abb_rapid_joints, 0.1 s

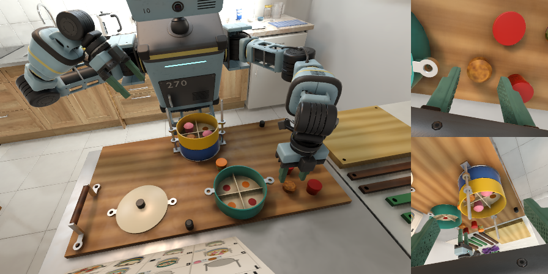R joints 113 58 -40 131 -63 93 -172, 351 -184 1139, 16 50 -85, -95 30 0, 110. L joints 122 25 -95 53 95 -89 23, 665 242 934, 0 -1 -100, 8 100 -1, 49. Torso joints 393. Base. Camera 973 -30 1410, -75 8 -66, 16 98 -7
T_ROB_R: MoveAbsJ [112.8,58.3,-40.0,131.3,-63.1,93.5,-172.1], vmax, fine, tool0;
T_ROB_R: g_MoveTo 109.9;
T_ROB_L: MoveAbsJ [121.7,24.5,-94.6,52.8,95.2,-89.5,23.5], vmax, fine, tool0;
T_ROB_L: g_MoveTo 49.3;
Set_torso [392.5];
Set_base [0.0,0.0,0.0];

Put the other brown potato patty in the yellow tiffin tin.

T_ROB_L: MoveAbsJ [119.2,24.6,-94.6,53.0,94.0,-87.4,23.6], vmax, fine, tool0;
T_ROB_L: g_MoveTo 45.0;
